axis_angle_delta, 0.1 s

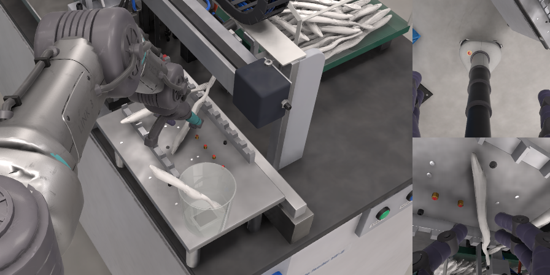R 478 -208 949, 45 -11 -89, 23 97 0, 20, tips 0 -16 96, 8 16 96, -8 15 97. L 326 17 1295, 0 0 -100, 0 -100 0, 83, tips 0 50 96, 8 -49 97, -8 -49 97. Camera -145 -352 1657, 64 11 -76, 20 -98 3

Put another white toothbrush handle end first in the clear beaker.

right position: 0.5 -0.1 -2.2; thumb: 0.0 0.1 0.0; index: 0.0 0.0 0.1; middle: 0.0 0.0 0.0
left position: 0.0 0.0 0.0
